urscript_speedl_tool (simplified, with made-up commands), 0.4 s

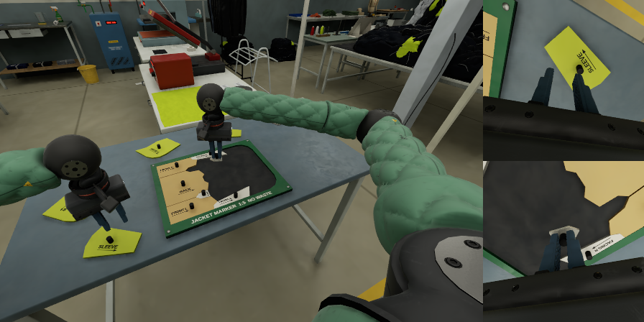R -87 462 601, 0 100 0, -100 0 3, 11. L -322 462 319, 0 100 0, -79 0 -61, 30. Base. Camera 528, 0 63 77, 100 0 0

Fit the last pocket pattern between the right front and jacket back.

right: speedl(in_tool([0.007, 0.165, 0.028, 0.00, -0.01, -0.54]), a=5)
right: rq_move(254)
left: speedl(in_tool([-0.001, 0.067, 0.059, 0.00, 0.00, 0.00]), a=5)
left: rq_move(184)
set_base([0.000, 0.000, 0.000])
